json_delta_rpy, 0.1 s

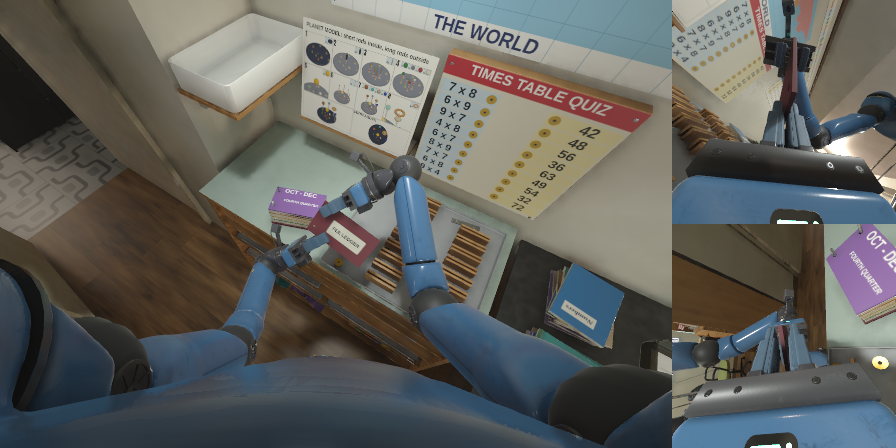R 513 65 250, -20 83 -53, 76 -21 -61, 18. L 463 68 190, 22 -81 55, -76 21 61, 8. Base. Camera 99 6 857, 52 4 -85, 8 -100 0

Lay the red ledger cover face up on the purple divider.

{"right": {"grip": 0.32}, "left": {"position": {"x": 0.4, "y": 0.1, "z": -0.5}, "grip": 0.00}}
